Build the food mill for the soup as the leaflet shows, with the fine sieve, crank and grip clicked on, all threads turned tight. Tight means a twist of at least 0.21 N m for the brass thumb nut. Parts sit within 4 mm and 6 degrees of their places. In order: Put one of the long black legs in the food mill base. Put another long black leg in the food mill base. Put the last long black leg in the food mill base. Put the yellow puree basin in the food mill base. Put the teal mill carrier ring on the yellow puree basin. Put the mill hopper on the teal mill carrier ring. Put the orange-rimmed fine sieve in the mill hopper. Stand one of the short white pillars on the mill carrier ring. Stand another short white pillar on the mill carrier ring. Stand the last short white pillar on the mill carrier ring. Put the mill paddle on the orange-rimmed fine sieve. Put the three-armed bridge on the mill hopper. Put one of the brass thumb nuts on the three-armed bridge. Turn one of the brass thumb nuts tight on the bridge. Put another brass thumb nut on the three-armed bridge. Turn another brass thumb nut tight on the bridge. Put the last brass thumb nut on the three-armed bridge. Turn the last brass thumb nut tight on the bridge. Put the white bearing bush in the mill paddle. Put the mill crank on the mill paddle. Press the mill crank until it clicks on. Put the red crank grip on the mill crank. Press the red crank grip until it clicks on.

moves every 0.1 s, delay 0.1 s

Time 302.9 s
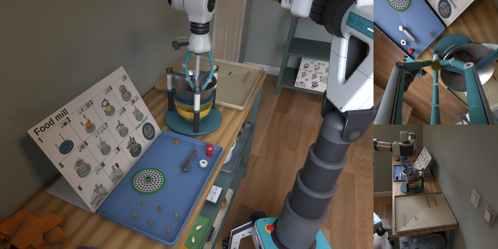C537 R508626471500600500524500597021t500484698i515509699m486508699e547555550

R500498500501577500500
R500498500500577500500i477490491m520488491
R500498500500577500500
R501498501500578500500i475493491m517485492e504500503
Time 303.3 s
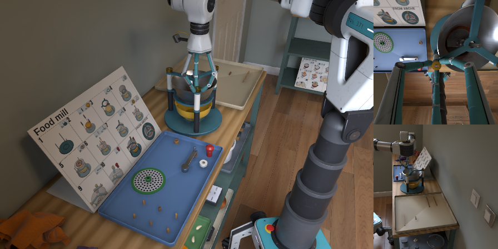C537 R508626471500600500587500548021t500484698i518507699m488511699e547554550

R502498500500578500500t500512496i476498492m512483493
R502498499501574500500t500509497i478504494m508480494
R502498499501554500500t500511496i475504493m510477493
R502498498500532500500t501513496i473505492m511475492
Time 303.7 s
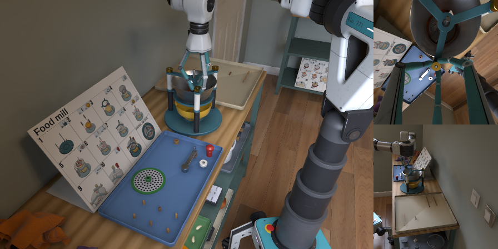C537 R507626471500600500595500469021t500484698i517501698m490515698e547554550

Rt501515495i471506492m511472491
Ri471507492m510471491
Rt501515496m510470491
hold
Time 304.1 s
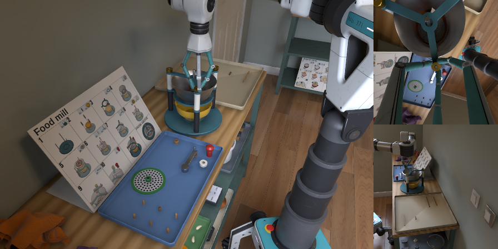C537 R507626472500600500583500444020t500484698i516501698m491515698e547555550

Rt501511496i481499494m512482493
Rt500504499i493502499m503492499
Rt500500499i500501500m499500500
Rt500499500i500502500m498500500
Rt500499500i500503500m497501500
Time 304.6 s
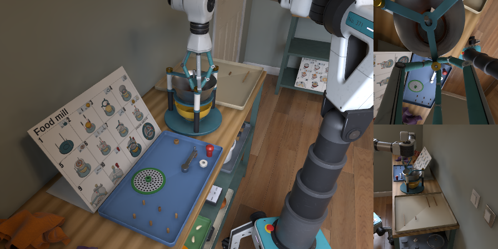C537 R507626471500600500583500444023t500483698i518500698m491516699e547555550

Rt500498500i500503500m497501500
Rt500494500i504507500m493502500
Rt500490500i506511500m491500500
Rt500494501i505512501m491498501
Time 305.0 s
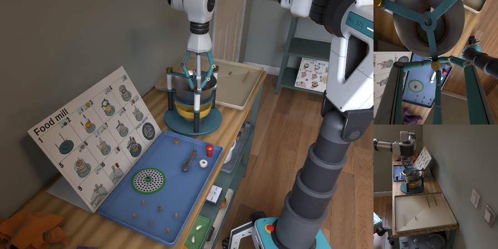C537 R507626471500600500583500444030t500479698i521503699m486517699e547554550

Ri501506501m494497501
R501497499
R502489499
R502480497501498500500
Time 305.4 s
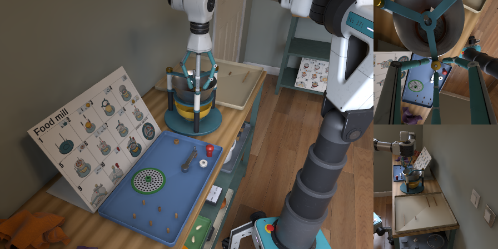C537 R507626471500600500583500444042t500473699i524513699m477514700e547554550

R503476486501489500500t500499500
R504479472500478500500e484490485
R505495458500467500500m499499500e474494476
R506514448500459500500
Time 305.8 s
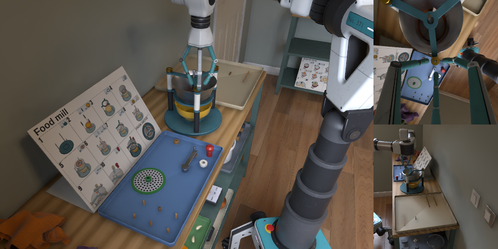C537 R508620468500600500587500451042t500473699i524513699m477514700e544552548

R507529443500454500500m499500500
R507536441500452500500
R508539441500452500500
R508540442499453501500
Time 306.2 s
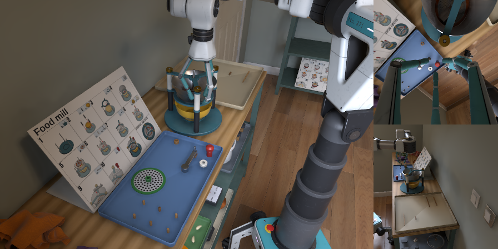C537 R509626452500600500600500496042t500472699i524513699m476514700e533554536

R508544445499456500500
R507548451499460500500
R506552460499467500500e484524467
R505553469499474501500
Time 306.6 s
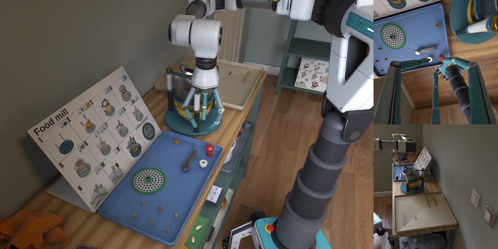C537 R511640435501600500590499543042t500472699i524513699m476514700e523561521

R504549479499483501500
R503543487500489501500
R502533493
R501524497
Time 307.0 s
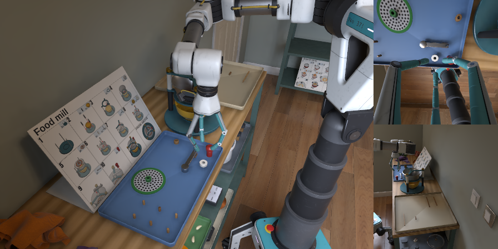C537 R512656427500600500578500563042t500472699i524513699m476514700e520568513

hold
R501506499
hold
hold
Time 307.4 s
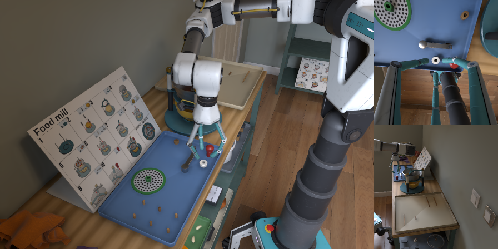C537 R512662426500600500576500565042t500472699i524513699m476514700e520571512

hold
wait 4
R501507499
R501516499
R501524499
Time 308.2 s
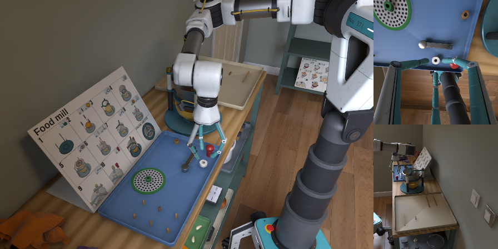C537 R512662426500600500576500565042t500472699i524513699m476514700e520572512

R501527500
R501523500
R502518499
R501510499
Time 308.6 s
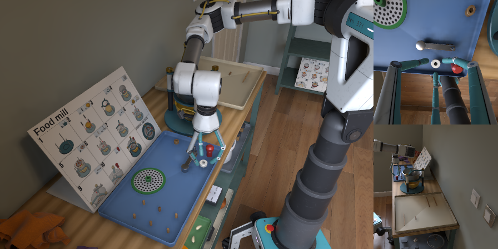C537 R512670426500600500576500565042t500472699i524513699m476514700e521576511

R501505499
hold
Rt500503500i497499500m502499500
Rt500508500i492496500m507496500
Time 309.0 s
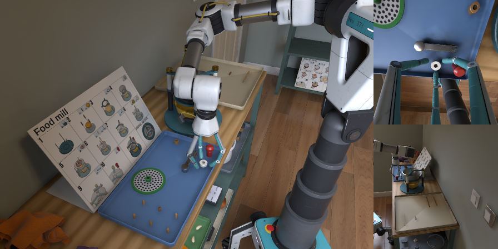C537 R512673426500600500576500565042t500472699i524513699m477513699e521577511

Rt500503500i499500500m501499500
Rt500505498i493496498m506496498
Rt500502500i498499500m502499500
Rt500503501i497498501m503498501
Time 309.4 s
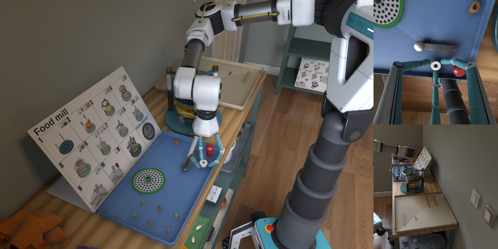C537 R512673426500600500576500565031t500478699i519511699m481511699e521577511

Rt500502501i497499501m502499501
Rt500501500i499500500m501500500
Rt500505498i493496497m507496497
Rt500510497i487492495m513492495
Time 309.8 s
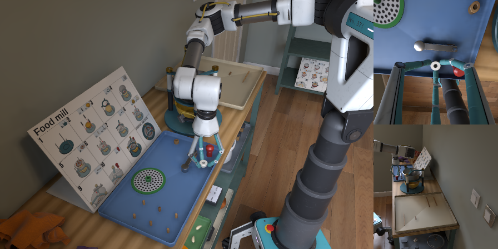C537 R512673426500600500576500565026t500481700i516510700m483510700e521577511

Rt500513495i483490493m517490493
hold
Rt500512496m516491494
Rt500511497
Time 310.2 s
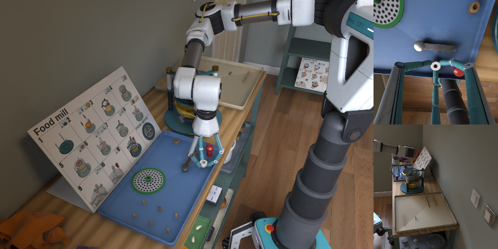C537 R512673426500600500576500565022t500483698i515509699m485509699e521577511

hold
hold
R501489499
R501478499
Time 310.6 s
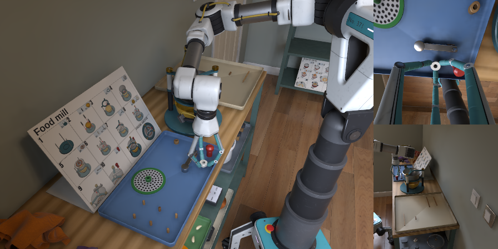C537 R512673426500600500576500565022t500482698i515509699m484509699e521577511

R501461499
R501448500e498473509
R501438503e499467512
R501433508
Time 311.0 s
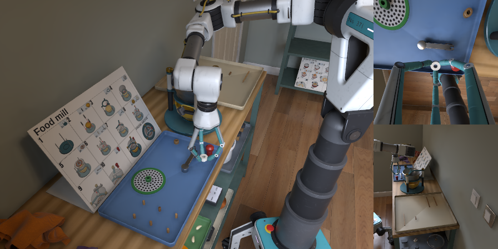C537 R512664426500600500576500564022t500482698i515509699m484508699e520573512

R500431514i485489494m517492494
R500432521500501499500
R499435529
R499440538500502500500
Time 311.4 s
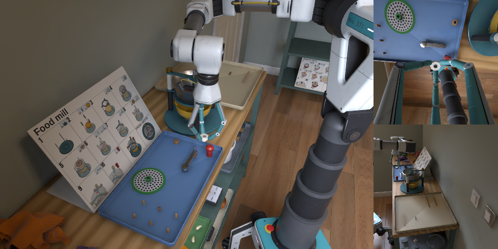C537 R512643430500600500576500564022t500482698i515508699m485509699e521562517

R498446546
R498453553501502500500
R497460558i484491494m515490494
R497467562501502499500e542487550
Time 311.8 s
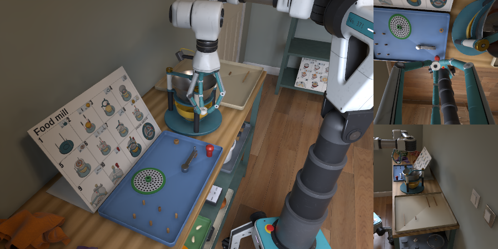C537 R511626443499600499578501563022t500482698i515508699m485509699e528554530

R496473565500502499500e547490550
R496477567500503500500
R497480568
R497481568501503500500
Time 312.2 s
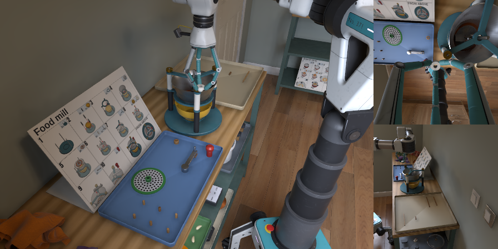C537 R509617463500600499579500561022t500482698i515508699m485508699e542550546

R497482565
R497483561501502500500
R497486553501502500500
R498489544
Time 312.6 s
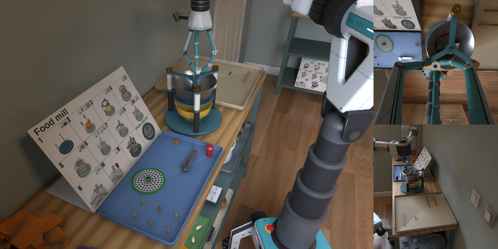C537 R508611484500600499581500559022t500482698i515508699m485508699e557550557

R499497530
R500503518
R501505508
hold
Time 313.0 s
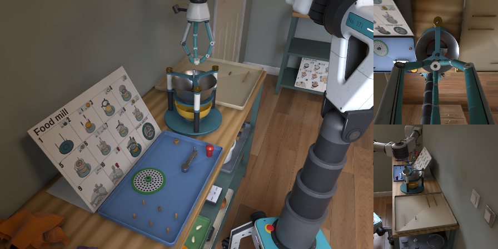C537 R507610496500600500581500558022t500482698i515508699m485508699e565551561

R501501500
hold
Rm517492494
hold
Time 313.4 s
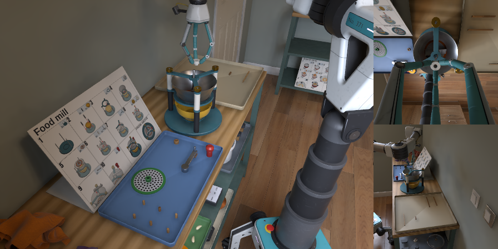C537 R507611497500600500581500558022t500482698i515508699m485508699e565551562

hold
hold
hold
R497505501
R494512503
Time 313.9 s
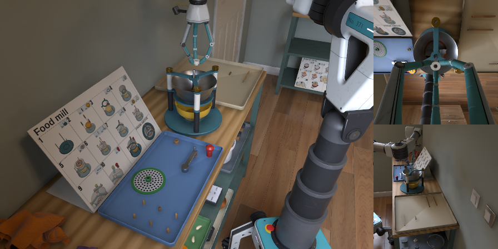C537 R507611497500600500581500558022t500482698i515508699m485509699e565551562

R494515503
R497514501
R499512499m516490494
R501510499
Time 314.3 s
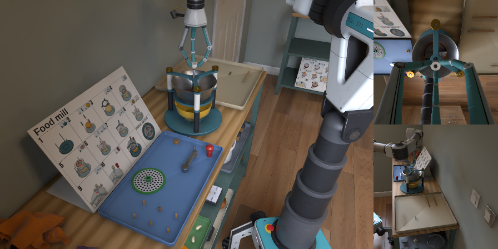C537 R505615498500600500581500558022t500482698i515508699m485509699e565552562

R501507499
hold
hold
hold
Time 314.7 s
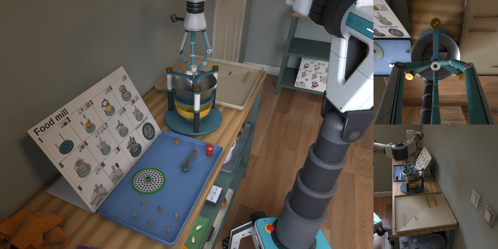C537 R505618498500600500581500558022t500482698i515508699m485508699e565553562

hold
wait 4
R502506499
R503513499e506501504
R503517499e506502504
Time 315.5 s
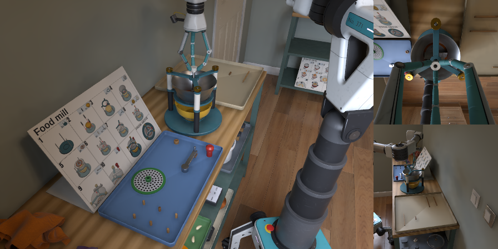C537 R505619498500600500581500558022t500482698i515508699m485508699e565553562

R503516499e505502503
R502513499e504503502
R501510499e504503502
Re503501503
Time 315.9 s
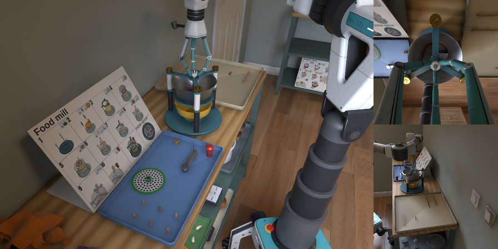C537 R505624498500600500581500558022t500482698i515508699m485508699e566554562

R501502499
hold
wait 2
R501501499
R501503499t500508498i488493496m512493496
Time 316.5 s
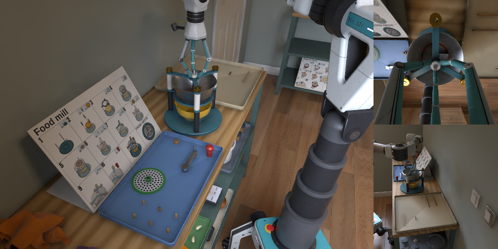C537 R505625498500600500581500558022t500482698i515508699m485508699e566554562

Rt500503500i496497499m504498499
Rt500499500i501500500m499500500
Ri501501500m499501500
Rt500499499i502501500m499501500
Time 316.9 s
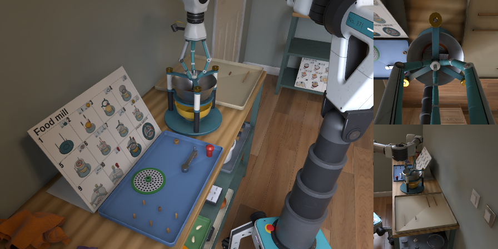C537 R505626498500600500581500558024t500481699i515509699m484509699e566554562

Rt500498500i502501500m498502500
Rt500494500i507504500m494504500
Rt500493501i509505501m492505501
Rt500496501i507504501m493504501
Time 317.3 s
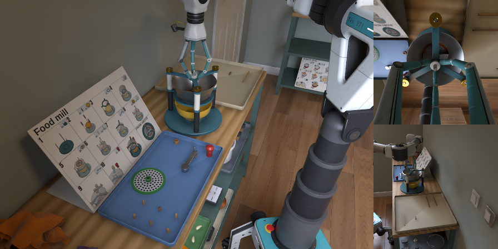C537 R505626498500600500581500558030t500477699i518510699m482510698e566554562

Ri502501501m498502501
R502497499
R502488499i499500500m501500500
R501477498t500499500
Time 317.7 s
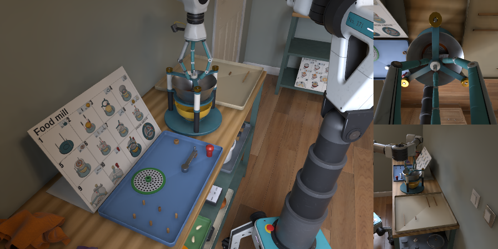C537 R505627498500600500581500558043t500473700i524514700m476514700e566554562

R500464492500499500500
R499457484500497500500
R497468466500494500500
R495485448500490500500
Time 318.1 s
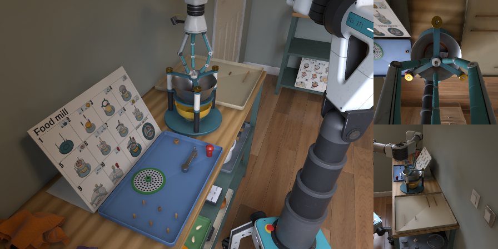C537 R505618497500600500581500559043t500472700i524514700m476514700e565552562

R494501435500488500500e454495471
R493510429500487500500
R493513428500487500500
R494514428500486500500
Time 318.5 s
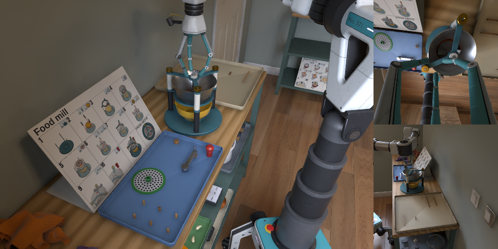C537 R503616480500600500574500568043t500472700i524514700m476514700e551551553

R494514428500486500500
R494515427499486500500
R494517428499486501500
R494521430499487501500e463508450
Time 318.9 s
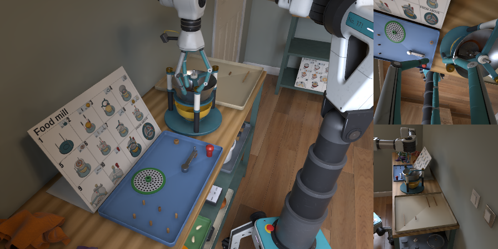C537 R500620458501600501563499578043t500472700i524514700m476514700e535552538

R494528433500487501500
R494535438500488500500
R495544445500489500500
R496552453499491500500
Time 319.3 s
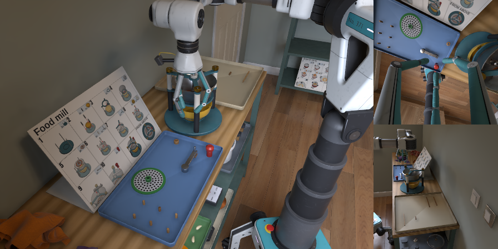C537 R498629436500600501551499586043t500472700i524514700m476514700e523555521

R498557463499493501500
R499558473499495501500
R500554483
R500546490
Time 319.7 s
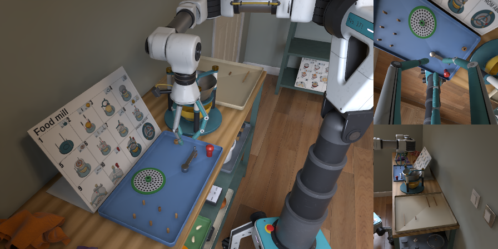C537 R497646424501600501543499590043t500472700i524514700m476514700e518563509

R501536495
R502525497
R501514498
hold
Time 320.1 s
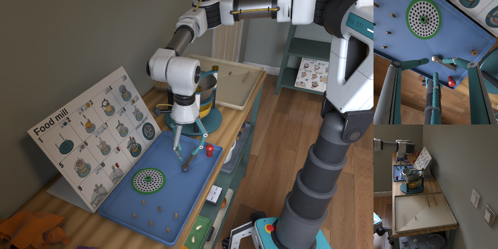C537 R496659421500600500542500591043t500472700i524514700m476514700e517570506

R501502499
hold
hold
hold
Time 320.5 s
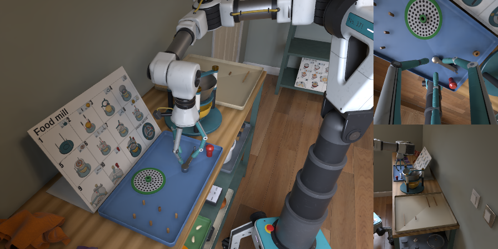C537 R496661421500600500542500591043t500472700i524514700m476514700e518571506

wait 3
R501508499500499500500
R501518499500498500500
R501529499
R501533499
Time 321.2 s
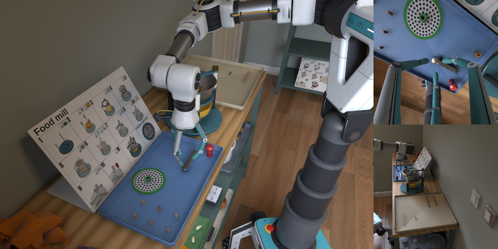C537 R496664421500600500541500591043t500472700i524514700m476514700e518572505

R501530499e502512497
R501523499
hold
R501506499
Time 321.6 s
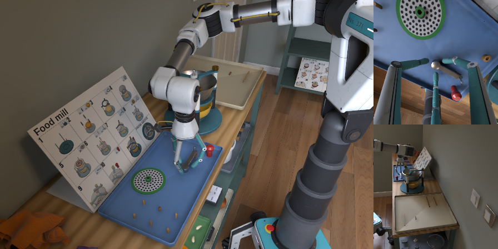C537 R496673421500600500541500591043t500472700i524514700m476514700e518576504

hold
Rt500503500i497498500m502498500
Rt500509500i492496500m507495500
Rt500512500i490494500m510494500
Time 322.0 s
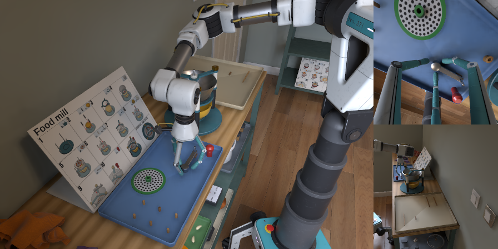C537 R496674421500600500541500591039t500474700i522513700m477513700e518577504

Rt500504499i495497499m505497499
Rt500502500i499499500m501500500
Rt500504499i496498499m504498499
Rt500509498i490494497m510494497
Rt500513496i484491494m516491494
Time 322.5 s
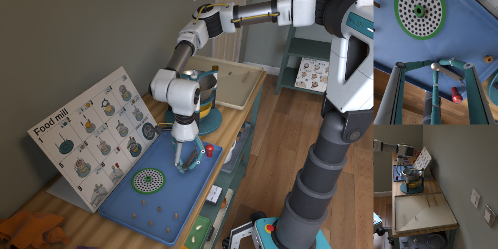C537 R496674421500600500541500591023t500483700i515509700m484509699e518577504

Rt500513496i484490494m516491494
Rt500512496
hold
hold
